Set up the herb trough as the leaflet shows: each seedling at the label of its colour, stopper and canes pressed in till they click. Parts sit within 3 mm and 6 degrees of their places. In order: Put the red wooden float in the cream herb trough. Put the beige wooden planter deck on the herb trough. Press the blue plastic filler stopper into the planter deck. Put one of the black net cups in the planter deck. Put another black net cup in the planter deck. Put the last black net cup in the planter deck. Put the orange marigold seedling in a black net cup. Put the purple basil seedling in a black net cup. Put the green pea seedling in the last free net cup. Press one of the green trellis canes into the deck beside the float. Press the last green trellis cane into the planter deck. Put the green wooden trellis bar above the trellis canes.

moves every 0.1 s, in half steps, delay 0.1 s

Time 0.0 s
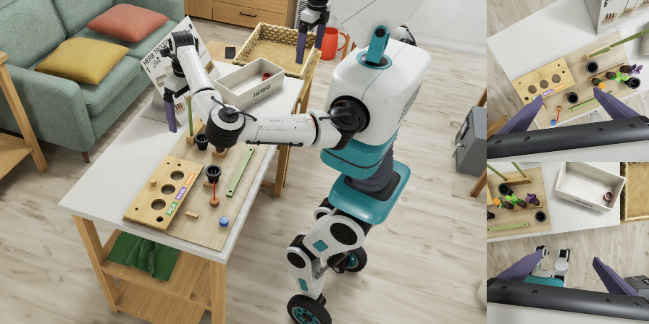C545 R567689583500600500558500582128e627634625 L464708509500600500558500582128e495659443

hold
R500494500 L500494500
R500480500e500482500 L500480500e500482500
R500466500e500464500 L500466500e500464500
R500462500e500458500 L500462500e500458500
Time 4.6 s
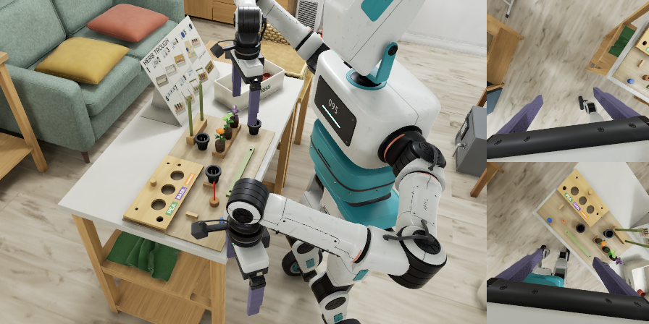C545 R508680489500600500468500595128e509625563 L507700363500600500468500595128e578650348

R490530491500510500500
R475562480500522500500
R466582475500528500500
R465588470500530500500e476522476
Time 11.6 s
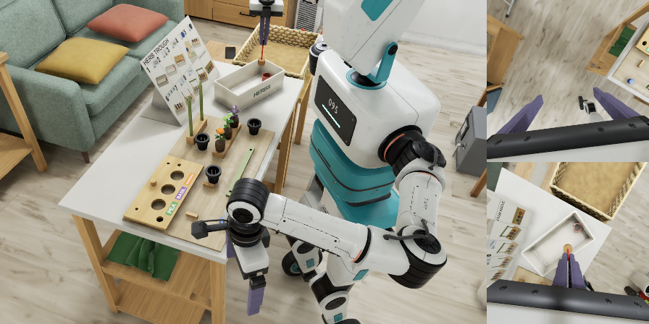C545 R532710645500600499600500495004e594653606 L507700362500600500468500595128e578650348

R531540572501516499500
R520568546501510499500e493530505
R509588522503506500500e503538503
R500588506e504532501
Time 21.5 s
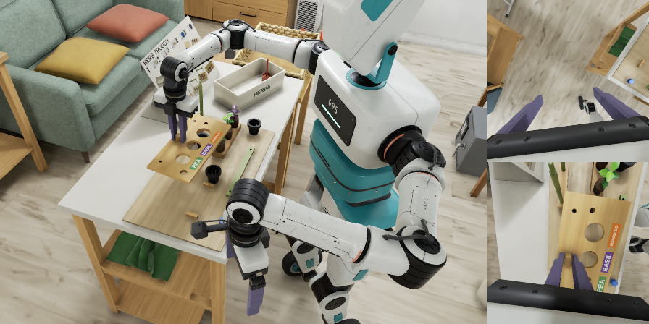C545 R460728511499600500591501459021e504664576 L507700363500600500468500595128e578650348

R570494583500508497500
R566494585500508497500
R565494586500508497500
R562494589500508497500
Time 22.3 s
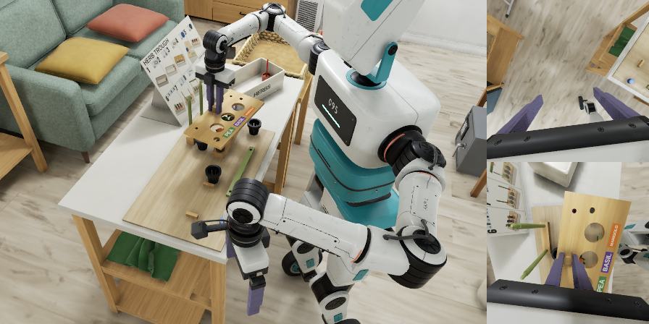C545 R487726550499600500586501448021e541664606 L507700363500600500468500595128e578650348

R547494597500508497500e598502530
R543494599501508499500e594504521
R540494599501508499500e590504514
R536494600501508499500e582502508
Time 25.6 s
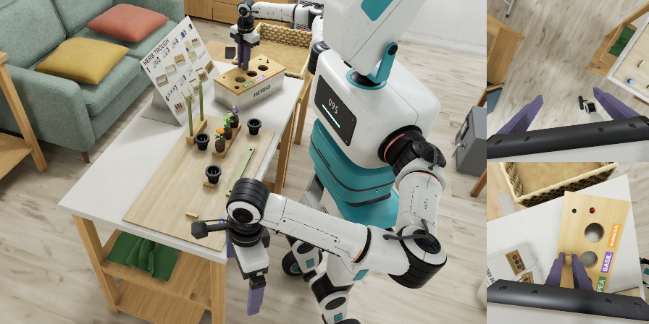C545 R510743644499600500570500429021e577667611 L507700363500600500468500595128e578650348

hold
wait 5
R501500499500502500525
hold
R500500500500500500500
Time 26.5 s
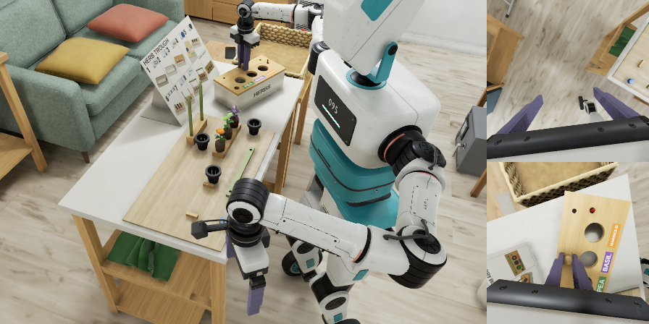C545 R510743644499600500570500429033e577667611 L507700362500600500468500595128e578650348

hold
hold
hold
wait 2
R501470496
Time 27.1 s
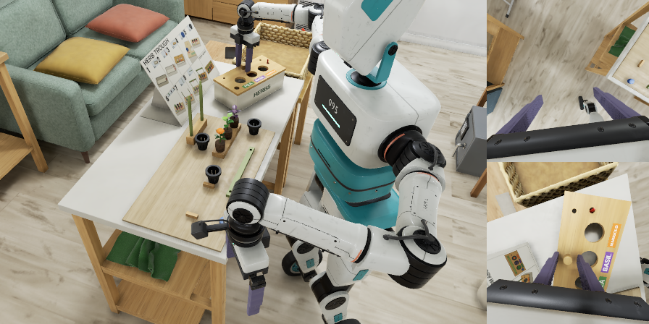C545 R510743644499600500570500429046e577667611 L507700362500600500468500595128e578650348

R499442486500498500500
R498440460500492500500
R494456432500486500506e521496498
R490478410500482500500e522504496
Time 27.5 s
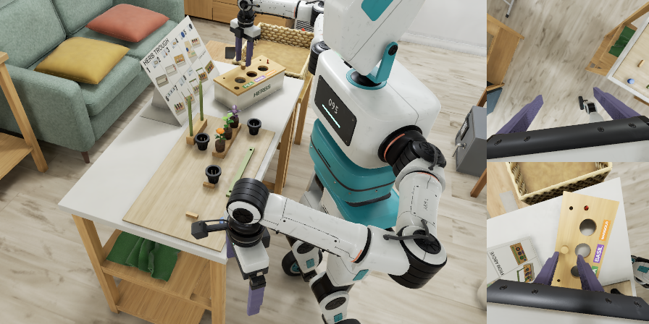C545 R509732636499600500574501433046e581665610 L507700362500600500468500595128e578650348

R488494394500480500500e513502498
R487502390499478499500e507504498
R487504390499478499500e496500502
R485504389499478499500e487500502
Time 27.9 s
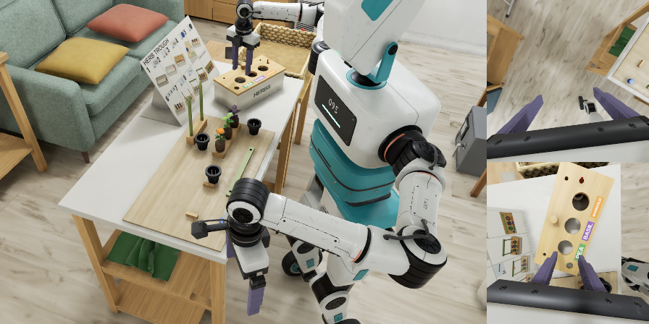C545 R507731610499600501585501447052e583665610 L507700362500600500468500595128e578650348

R485502386499478499500e478502504
R484502387497478500500e469500504
R484504390497478500500e456500503
R484502390499478499500e449500505
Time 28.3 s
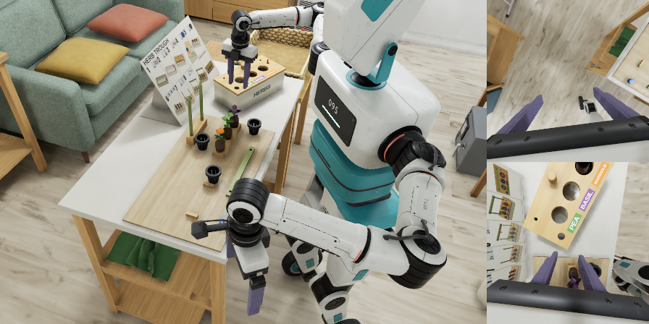C545 R504732589499600501592501460052e576665611 L507700362500600500468500595128e578650348

R482502389499478499500e439500504
R484502387497478500500
R484502390497478500500
R485502392499478499500
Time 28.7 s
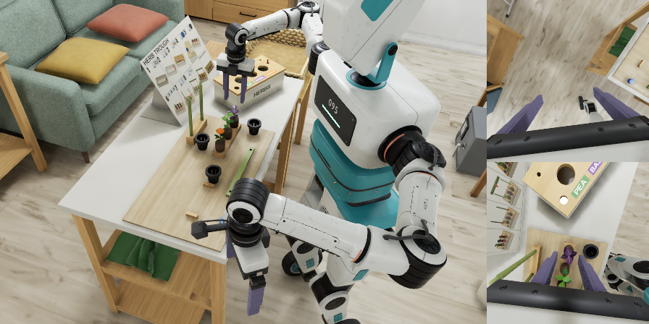C545 R500732562500600500598500478052e560664610 L507700362500600500468500595128e578650348

R485502389500480500500
R485502389499480501500
R487502390497478500500
R487504390499478499500
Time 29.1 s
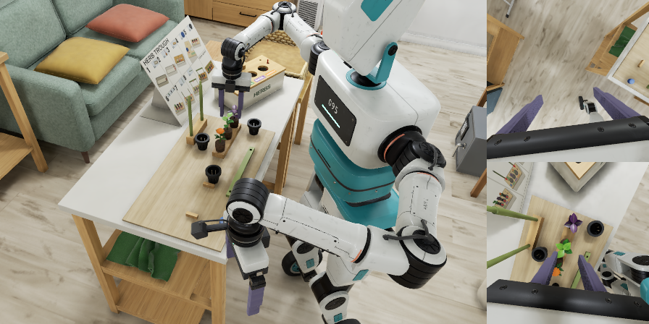C545 R497733541500600500600500492052e538664604 L507700362500600500468500595128e578650348

R487508390500478500500
R488514392499478501500e401498434
R490518393497478500500e410496426
R491524394497480500500
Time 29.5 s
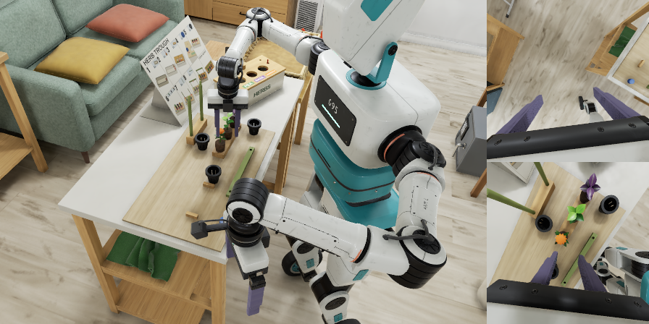C545 R495735517500600501600500508052e515664589 L507700362500600500468500595128e578650348

R494532394497480500500
R494534394499480501500
R495534395500480500500
R495534395499480501500
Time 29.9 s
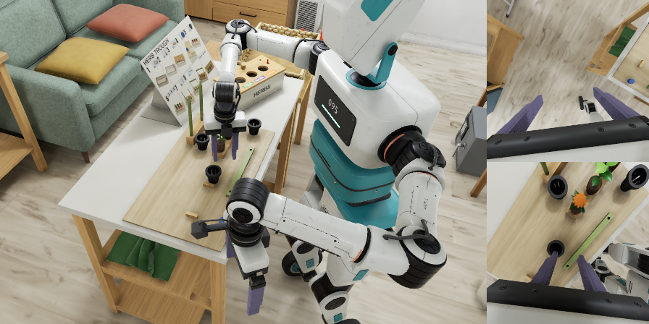C545 R494744491500600501597499525052e500668568 L507700362500600500468500595128e578650348

R498536395497478500500
R501536395497478500500e470516399
R503536397499480501500
R502534394499480501500
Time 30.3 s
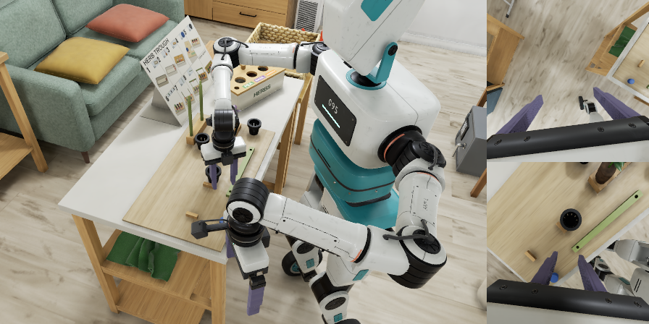C545 R494750471500600501592499538052e493672545 L507700362500600500468500595128e578650348

R504532398499480501500
R505528412499482501500
R504524430497486500500
R503514462497492500500
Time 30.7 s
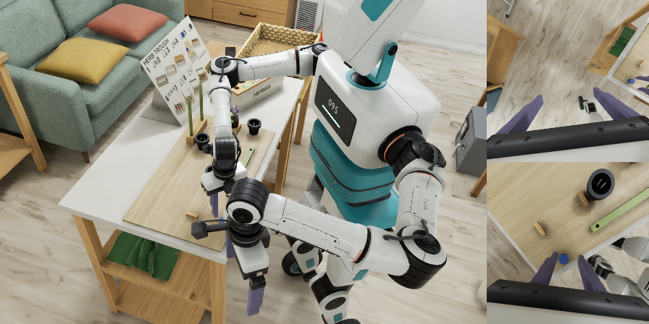C545 R495757452501600501587499550052e493677525 L507700362500600500468500595128e578650348

R501504487
hold
hold
hold
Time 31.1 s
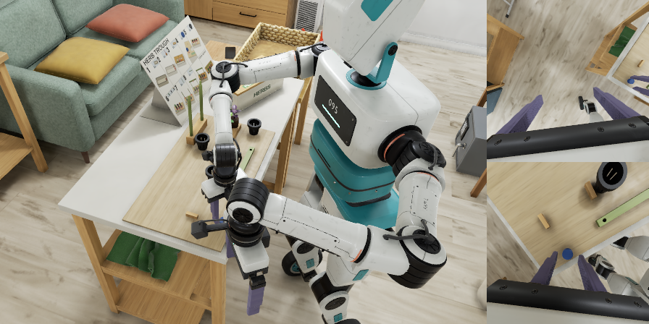C545 R496757450500600500586500551052e493677524 L507700362500600500468500595128e578650348

hold
R499500501
R497500503
hold
hold
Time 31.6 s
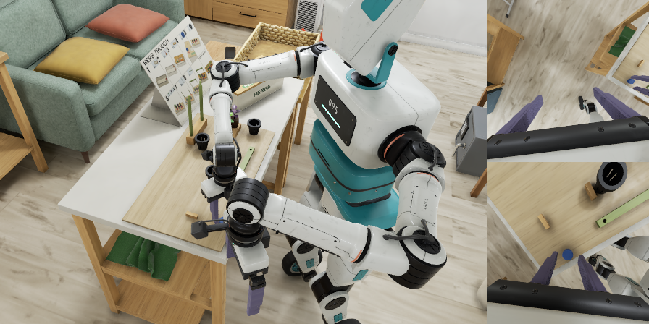C545 R495757450500600500586500551052e493677524 L507700362500600500468500595128e578650348

hold
R500514500
R500526500
R500532500
R500528500
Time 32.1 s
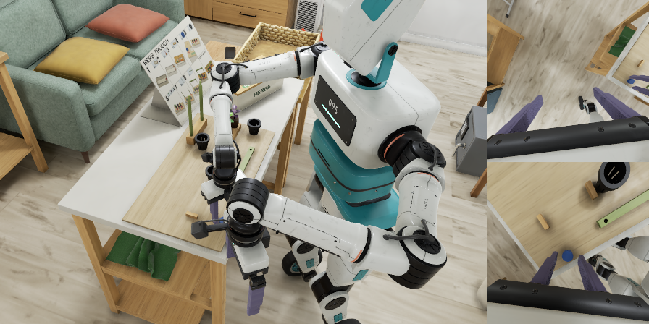C545 R495761450500600500586500551052e494679524 L507700362500600500468500595128e578650348

R500518500
hold
hold
R501500499500500500460
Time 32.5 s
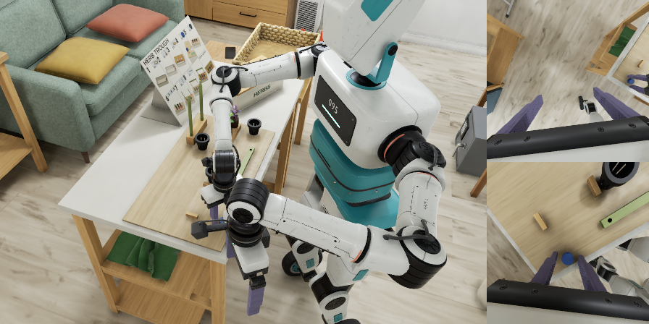C545 R495764450500600500586500551052e494680524 L507700362500600500468500595128e578650348

R501500499500500500460
R500500500500500500460
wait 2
R500500500500500500467
hold
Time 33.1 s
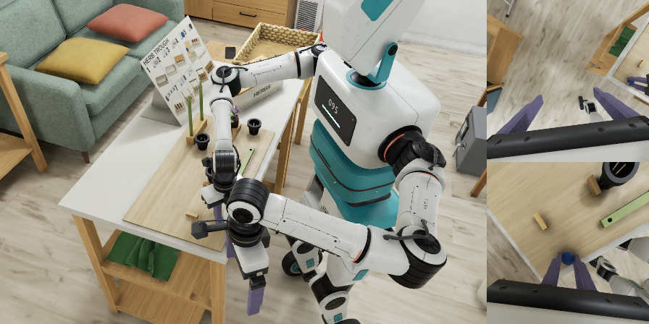C545 R495764450500600500586500551028e494681524 L507700362500600500468500595128e578650348

hold
R500470506
R501444514
R502440540
R504450566
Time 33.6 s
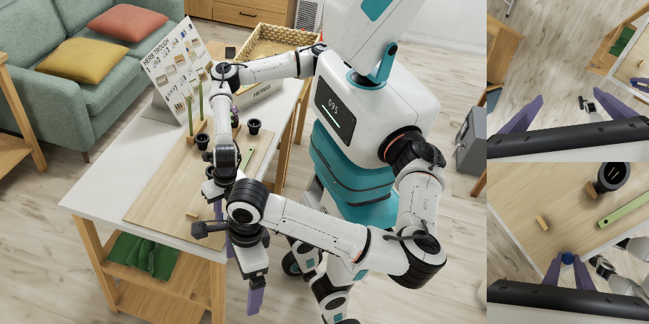C545 R495756452500600500586500551028e493676529 L507700362500600500468500595128e578650348

R504460588
R504466599
R506470603
R506470603
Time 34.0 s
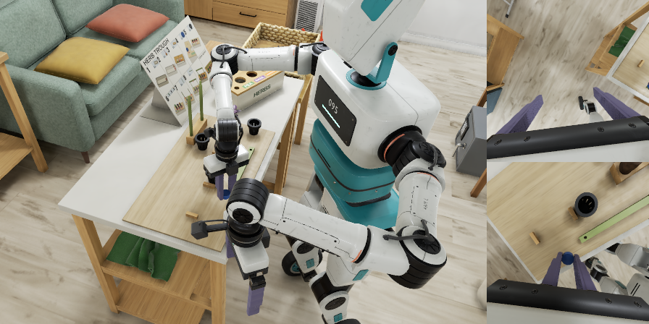C545 R496748472500600499586501551028e494671550 L507700362500600500468500595128e578650348

R507470602
R507468602
R506468603e547478597
R506470603e555478594
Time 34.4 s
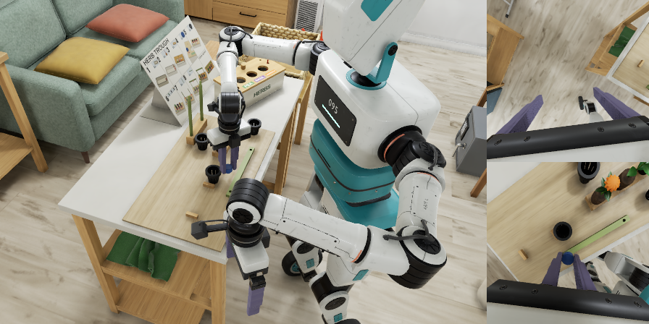C545 R498740497500600499586501551028e502667572 L507700362500600500468500595128e578650348

R506470603e565484592
R506470603e573488589
R504470602e581490580
R504472602
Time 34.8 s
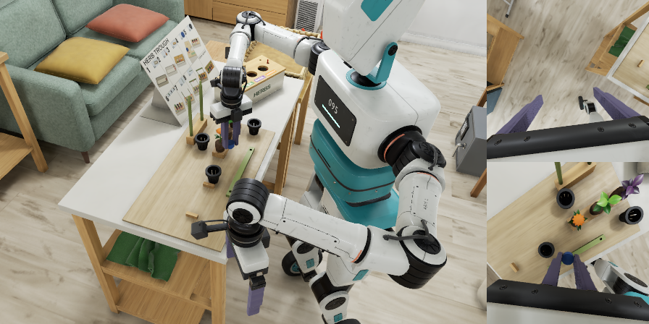C545 R499734516500600499586501551028e519664592 L507700363500600500468500595128e578650348

R505480605
R506486606
R506492606
R506496606
